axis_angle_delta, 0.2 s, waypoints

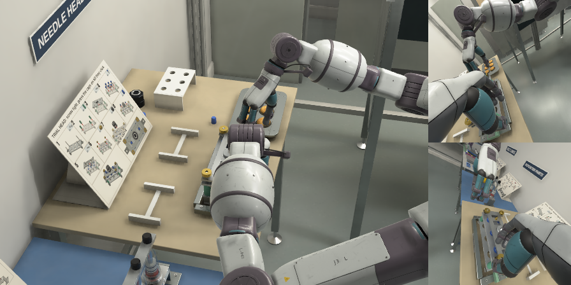R 677 -265 176, 2 0 -100, 43 90 1, 39, tips 21 28 153, 33 87 154, 9 88 155. L 583 -37 183, 0 1 -100, -29 96 1, 38, tips 21 -29 153, 34 -87 155, 9 -88 155. Base. Camera 117 1130 1349, 35 -68 -64, -90 -44 -3

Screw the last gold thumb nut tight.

right position: 1.8 -0.4 -0.3; rotation: -0.06 0.01 1.00 7.8; gripper: 3.9; thumb: 0.0 0.0 0.0; index: 0.0 0.0 0.0; middle: 0.0 0.1 0.0
left position: 2.1 0.0 -0.2; rotation: -0.03 -0.04 1.00 9.3; gripper: 3.8; thumb: 0.0 0.0 0.0; index: 0.0 -0.1 0.0; middle: 0.0 0.0 0.0
base: 0.0 0.0 0.0
